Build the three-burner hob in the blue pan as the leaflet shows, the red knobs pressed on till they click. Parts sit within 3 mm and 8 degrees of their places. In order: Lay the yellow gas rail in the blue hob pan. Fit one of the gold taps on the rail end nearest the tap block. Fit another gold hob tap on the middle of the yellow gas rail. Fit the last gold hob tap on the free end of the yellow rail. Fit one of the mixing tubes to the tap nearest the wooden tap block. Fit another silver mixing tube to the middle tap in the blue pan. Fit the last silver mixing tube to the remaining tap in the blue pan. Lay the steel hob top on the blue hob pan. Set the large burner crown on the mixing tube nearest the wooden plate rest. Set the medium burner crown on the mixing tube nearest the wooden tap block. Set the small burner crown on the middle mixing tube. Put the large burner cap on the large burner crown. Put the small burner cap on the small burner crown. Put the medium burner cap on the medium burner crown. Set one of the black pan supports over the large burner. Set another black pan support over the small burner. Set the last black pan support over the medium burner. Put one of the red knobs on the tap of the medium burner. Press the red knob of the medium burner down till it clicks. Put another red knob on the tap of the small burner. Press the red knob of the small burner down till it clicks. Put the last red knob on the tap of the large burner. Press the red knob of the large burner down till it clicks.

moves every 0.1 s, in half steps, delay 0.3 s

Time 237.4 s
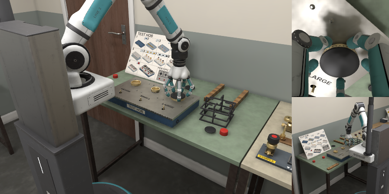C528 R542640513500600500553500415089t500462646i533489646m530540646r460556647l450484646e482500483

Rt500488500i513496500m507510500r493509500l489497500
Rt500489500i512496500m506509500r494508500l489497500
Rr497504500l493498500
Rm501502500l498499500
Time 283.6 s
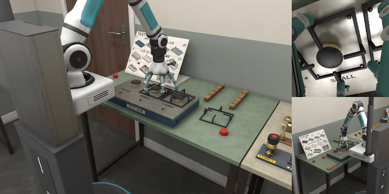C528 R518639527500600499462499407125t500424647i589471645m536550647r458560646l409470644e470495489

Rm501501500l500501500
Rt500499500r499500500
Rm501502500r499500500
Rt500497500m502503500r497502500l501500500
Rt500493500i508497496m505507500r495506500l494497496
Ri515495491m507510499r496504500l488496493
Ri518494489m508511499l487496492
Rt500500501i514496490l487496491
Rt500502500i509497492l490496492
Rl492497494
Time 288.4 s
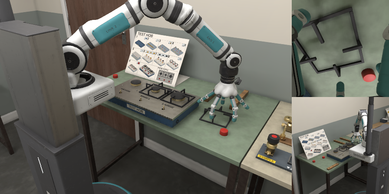C528 R591650482500600500473500404146t500419647i608465633m547565647r452566646l387463629e509527470

R498496500t500502500i505499496m499498500r502498500
Rt500506500m497496500r504495500
Rt500509500m495493500r505493500
Rt500510500i503499497m494492500r506491500
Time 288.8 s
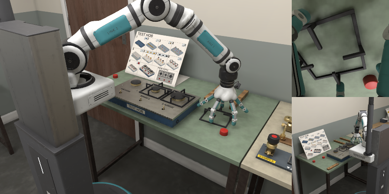C528 R591654482500600500473500404146t500419647i608465633m547565647r452566646l387463629e510529470

Rt500504500m494491500r501499500
Rt500497500m500499500r501497501
Rt500500501i500500499m500500501r503494502l501501501
Rt500505502i497501503m498498501r506491502l505502504
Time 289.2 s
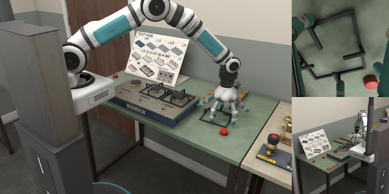C528 R591654482500600500473500404132t500426647i611464631m543559647r456561646l387463629e510529470

Rt500508501i494502505r505493501l506502505
Rt500510500i494502505m496495500r505491500l506502505
Rt500510500i494502504l506502505
Ri495501504m498497500r505489501l506502505
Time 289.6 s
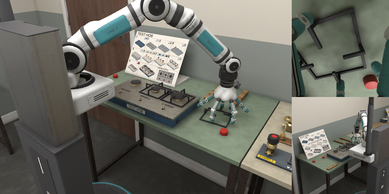C528 R591653482500600500473500404130t500424647i609465633m541556647r457560647l389464631e510529470

Ri496501503l506502504
Ri495501503r505488501l506502504
Ri498501501l506502504
R496496500l506502504
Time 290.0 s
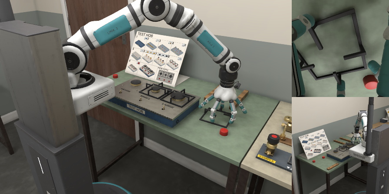C528 R591654482500600500473500404125t500426647i602467639m537551647r458561646l397467637e510529470

R496496502i497501501
Ri496501502l502501501
Ri495502503
Ri495502503r504487501
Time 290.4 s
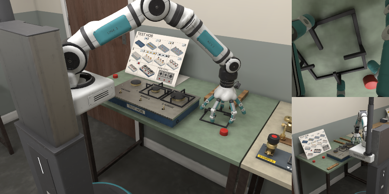C528 R591654482500600500473500404124t500426647i598468641m537550647r458561646l404469642e510529470

Rl502500500
R498484500
R496460500r505488501l503501501
R496440500i499500500l503501502
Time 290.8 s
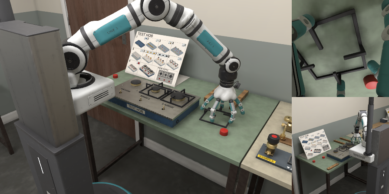C528 R591653482500600500473500404124t500426647i593470644m537550647r457561646l406470643e510529470

R496432500
R496432502
R492436506i499500500
R484446509
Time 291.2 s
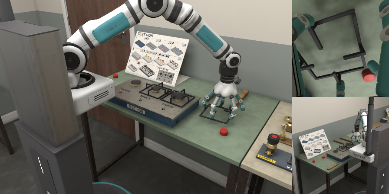C528 R591647482501600500473500404125t500426647i590471645m537550647r457560646l408470644e508525470

R478454513
R467460521500502500500
R453466530
R441476538500502502500
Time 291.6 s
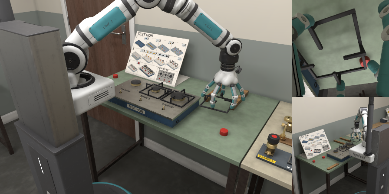C528 R589634483501600500473500404124t500426647i589471645m537550647r457560646l409470644e503517470

R433486544500502502500
R428494548
R424496550500502500500
R424494550
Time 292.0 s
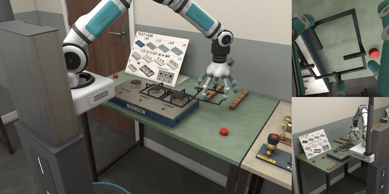C528 R580627490500600500472500404124t500426647i589471645m537550647r457560646l409470644e496509472

R424494548502502500500
R426496548502504502500
R426496548
R426494550500502500500
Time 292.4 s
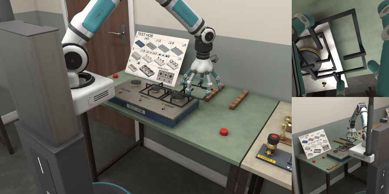C528 R566627499501600499470499404124t500426647i589471645m537550647r457560646l409470644e486502476

R424496550500502500500
R426496548
R426496548500502502500
R426494548
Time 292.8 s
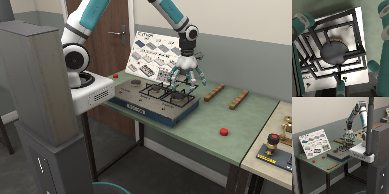C528 R548626511501600499468500405124t500426647i589471645m537550647r457560646l409470644e477496479

R426496548502502502500
R426494548502502500500
R426496548502502500500
R428494550502502502500
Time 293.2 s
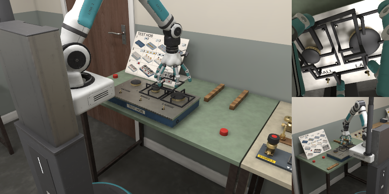C528 R532626522501600499467499406124t500426647i589471645m537550647r457560646l409470644e469493483

R428496548500502502500
R426496548500502502500
R426496548
R428494548502502500500
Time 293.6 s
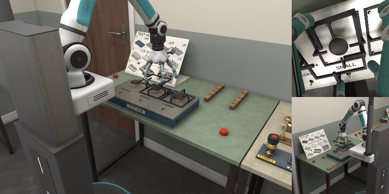C528 R516625533501600500465500406124t500426647i589471645m537550647r457560646l409470644e462491485

R428494546502504500500r504488501l502500500
R439504538
R463518523
R486522510
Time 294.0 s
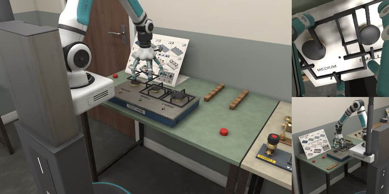C528 R502625543500600499464499407124t500426647i589471645m537550647r457560646l409470644e455489488

R496510500
hold
hold
hold
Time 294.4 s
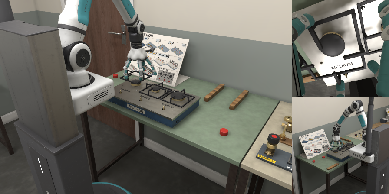C528 R491628550501600499463500407125t500426647i589471645m537550647r457560646l409470644e453490492

hold
hold
R504498496
hold
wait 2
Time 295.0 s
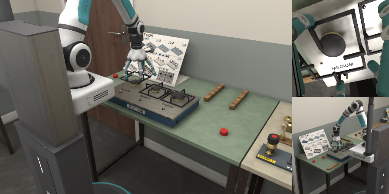C528 R491628550500600500463500407125t500426647i589471645m537550647r457560646l409470644e453490492

R500518498
R500538498
R500538498
R500526498
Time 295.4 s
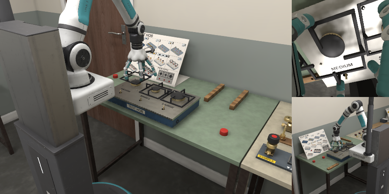C528 R491628550500600500463500407125t500426647i589471645m537550647r457560646l409470644e454490492

R500520496
R500518496
R500510498
hold
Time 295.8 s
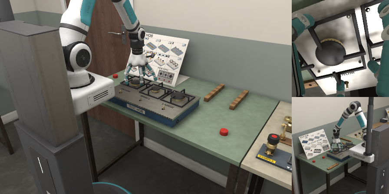C528 R491636550500600500463500407125t500426647i589471645m537550647r457560646l409470644e457493497

hold
hold
R500498496t500504501r502494501
Rt500500499r500500501l500500501
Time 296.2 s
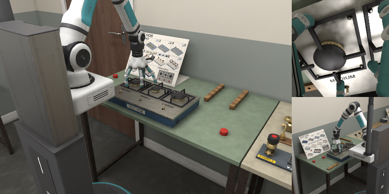C528 R491639550500600500463500407125t500426647i589471645m537550647r457560646l409470644e458495498

Rt500499500m500501500r500501500l500501500
R500498498m501501500r499500500l501500500
R500498498500500500500t500499501m501502500r499500500l500500499
Rm502502500r499501500l501500500
Rt500495500i502499499m504505500r497504500l499499500
Rt500493500i511496494m506508500l489496494
Ri516495491m507510499r498502500l487496493
Ri515495490m507509499l487496492
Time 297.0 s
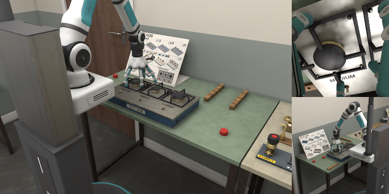C528 R491639550500600500463500407130t500423647i589471645m538552647r455563646l409470643e458495498

Rt500501500i512496491l489497492
Ri509497493l492498493
Rt500502500i506498495
Rt500502500l497499497
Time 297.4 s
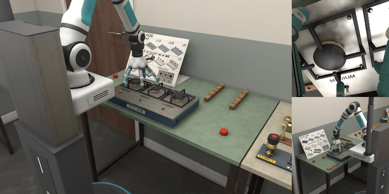C528 R491639550500600500463500407145t500417647i605466636m546563647r453565646l394465635e458495498

hold
R500492498i501500499
R500480498l496499496
R500470498
R500470496
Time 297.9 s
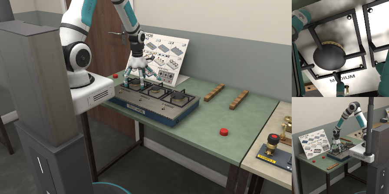C528 R491639550500600500463500407145t500420647i612463630m547564647r453565646l390464632e458495498

R500478498
R500490498
R500496498
hold
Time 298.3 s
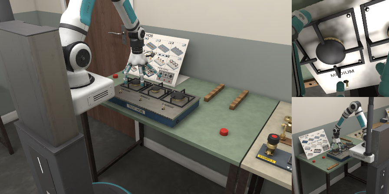C528 R491634550500600500463500407144t500420647i613463629m547564647r453565646l389464631e456493495

hold
Rt500499500i499500501m500501500l498499498
Rt500497500i493502506m502503500r498502500l504501503
Rt500493500i483506512m504506500r496505500l514504510
Rt500492500i477508515m505507500r495507500l521507513
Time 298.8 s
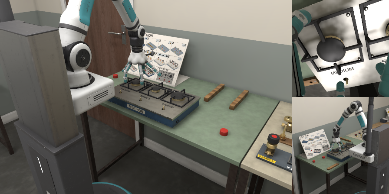C528 R491633550500600500463500407145t500420647i613463629m547565647r453565646l389464631e455492494

Ri480507511l518506509
hold
Rt500499500
Ri498500501
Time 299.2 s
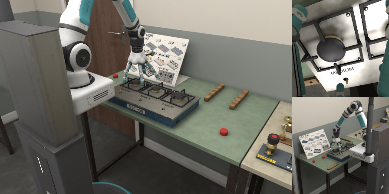C528 R491633550500600500463500407158t500412647i594470642m552572647r448572646l409470645e455492494

hold
R500490502500498500500
R498474510500494500500
R489472534500482500500t500504500i496502500m498497500r503497500l504501500
R480488565500466500500t500507500i493503500m496494500r505494500l507502500
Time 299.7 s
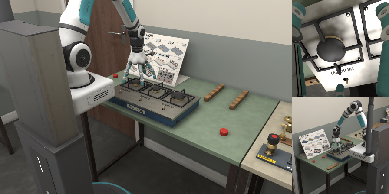C528 R491633550500600500463500407158t500410647i586472646m553573647r447573646l415472646e455492494

R475504587500454500500t500509500i490503500m494492500r506492500l509503500
R473508595500450500500t500510500i490503500m494492500r506492500l510503500
R473506595500452502500t500508500i490503500m494492500r506491500l510503500
R473506595502452502500t500506500i490503500m494492500r506491500l510503500
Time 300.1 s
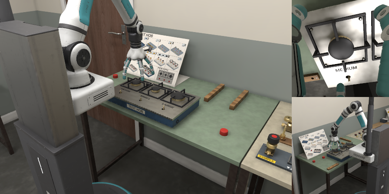C528 R489629558500600499477500403156t500414647i581474647m551569647r450569647l419474647e454493497

R475510585502456500500t500505500i490503500m494491500r506491500l510503500
R480520569502464500500t500506500i489503500m494491500r506491500l511504500
R486534548502474500500t500507499i489504500m493491500r507491500l511504500
R491548526502486500500t500508499i489504500m493491500r507491500l511504500
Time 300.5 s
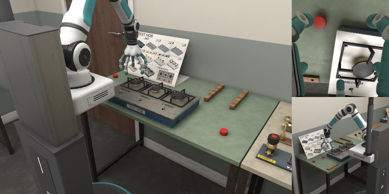C528 R483631580500600499514499401131t500425647i569478647m543559647r458558647l431478647e454500509

R496554510502494500500t500508500i489504500m493491500r507491500l511503500
R500552500t500509500i489503500m493491500r507491500l511503500
R502538496t500509500i489503500m493491500r507490500l511503500
R500516496t500509500i489504500m493491500r507490500l511504500
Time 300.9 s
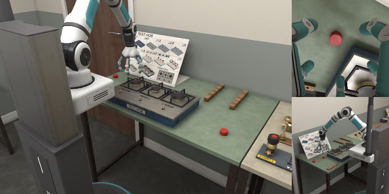C528 R479638591501600499534499406107t500434647i556482647m535548647r466548647l444482647e454508519

Rt500509500i489504500m493490500r507490500l511504500
R500496498t500510500i494502500m494491500r503496500l506502500
Rt500511500i495502500m497495500r503496500l505502500
Rt500511500i496501500m498497500r502497500l504501500
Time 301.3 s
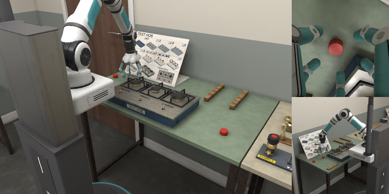C528 R479647592500600499534499406081t500445647i543486647m527537647r474536647l457486647e455513523

Rt500510500r502497500
Rt500503499i494502498m496495498r504495498l506502498
Rt500501500i499500500m499499500r500499500l501500500
hold
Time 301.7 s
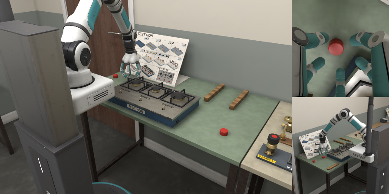C528 R479647592500600500534500406061t500458647i535489647m522530647r478530647l465489647e455512523

Rt500504499i497501499m498497499r502497499l503501499
Rt500501500i501500500m501501500r500501500l499500500
Rt500502500
hold
hold
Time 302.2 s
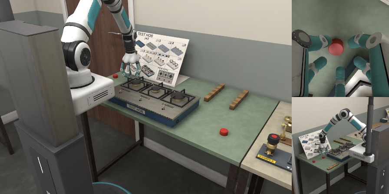C528 R479647592500600500534500406052t500464646i531490646m519526646r481526646l469490646e455512523

R498512500
R494526502
R494530502
R498528500502498502500
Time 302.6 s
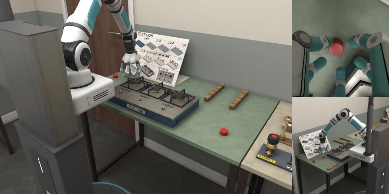C528 R479647592500600500534500406054t500465646i533489646m521528647r480528646l467489646e455512523

R500526498
R500524496500500500500
R500512496
hold
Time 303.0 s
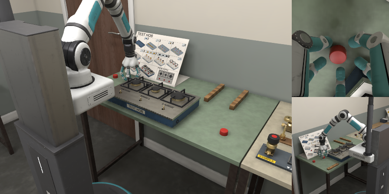C528 R478654593500600500535500406054t500465646i533489646m521528647r480528646l467489646e455516526

hold
R500498498t500503500i498501500m498497500r501498500l503501500
Rt500504500i496501500m497496500r502497500l504501500
Rt500504500m497496500r502497500
Rt500504500i496501500m497496500r502497500l504501500
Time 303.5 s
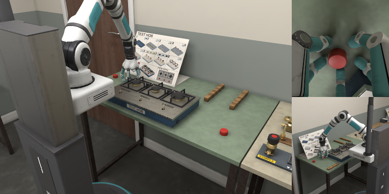C528 R478656592500600500535500406054t500465646i533489646m521528647r480528646l467489646e456518527

Rt500504500i496501500m497496500r502497500l504502500
Rt500504500i496501500m497496500r502496500l504502500
Rt500504500i496501500m497496500r502496500l504502500
Rt500504500i496501500m497496500r502496500l504501500
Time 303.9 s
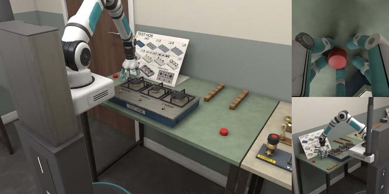C528 R478656593500600500535500406045t500470646i529490646m518524647r482525646l471490646e456518527

Rt500504500i496502500m497496500r503496500l505501500
Rt500504500i496502500m498498500r503496500l501500500
Rt500504500i496502500m500500499r501500500l499500500
Rt500499500i496501500r500501499
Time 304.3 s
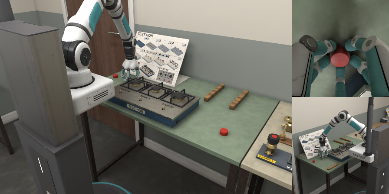C528 R478656593500600500535500406035t500475646i525492646m514520647r484522646l475492647e456518527

Ri498500500
Rt500507497i493502496m493491496r507490496l510504496
Rt500512494i486504492m489486492r511485492l516506492
Rt500511495i487504493m490487493r510487493l515505493
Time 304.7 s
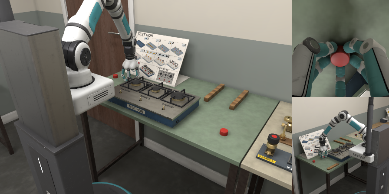C528 R478656593500600500535500406033t500477647i521494647m515519647r485521647l475492647e456518527

Rt500512495i486505492m490486492r510486492l516505492
Rr510485492
Rt500512494i485505492m489486491r511485491l516506492
hold
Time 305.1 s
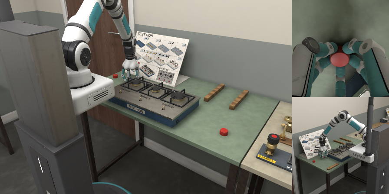C528 R478656593500600500535500406029t500478646i519493646m513517646r486520646l477492646e456518527

Rt500513493i485506491m488485490r511484490l517506491
R500484498i484506491l518506491
R500460498m487484489r511483489
R500440496t500513493r512483489l518506490
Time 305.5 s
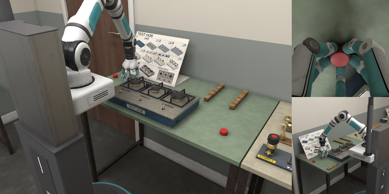C528 R478656593500600500535500406029t500479646i519493646m513517646r486520646l477492646e456518527

R500432492t500514493i483506490l519506490
R499434482500502500500m487483488r513482489
R495440470500504500500i482506490
R492448450500504500500t500515492m486482487r513482488l520507489
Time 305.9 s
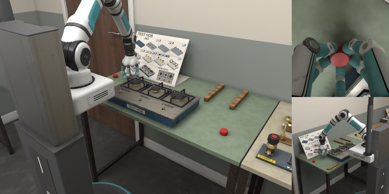C528 R478649592500600500535500406029t500479646i519494646m513517646r486519646l478492646e455514524

R488456428500506500500i482506489r513481488
R485462411500508500500i481506489r514481487
R483466405498510500500t500516492m486481487l521508488
R483468405498510500500i481507489r514480487
